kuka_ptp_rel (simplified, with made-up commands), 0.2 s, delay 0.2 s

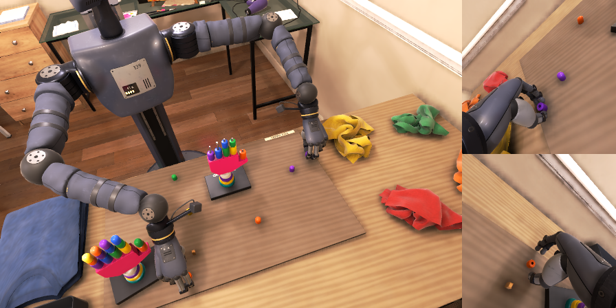R joints 85 19 -103 66 52 -59 75, 722 -112 53, 5 0 -100, 98 -20 5, 49, tips 15 15 124, 24 79 126, 6 79 125, -10 40 66, -22 39 60. L joints 86 77 -109 88 97 -28 -10, 553 457 30, 5 -2 -100, -96 28 -5, 18, tips 15 -30 125, 24 -62 126, 7 -64 126, -10 -40 66, -21 -39 59. Torso joints 631. Base. Camera 995 -27 811, -59 23 -77, 48 87 -10

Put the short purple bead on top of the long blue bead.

R: PTP_REL {A1 0.02, A2 0.08, A3 0.00, A4 0.14, A5 -0.03, A6 -0.02, A7 0.06}
R: GRIP(48.9)
L: PTP_REL {A1 0.30, A2 0.24, A3 0.10, A4 0.40, A5 -0.42, A6 -0.36, A7 0.43}
L: GRIP(0.0)
L: SET_thumb({thumb_x 1.4, thumb_y -7.3, thumb_z -1.8})
L: SET_index({index_x -0.3, index_y 3.4, index_z -1.8})
L: SET_middle({middle_x -1.0, middle_y 1.3, middle_z -1.8})
L: SET_ring({ring_x 0.0, ring_y 0.0, ring_z -1.2})
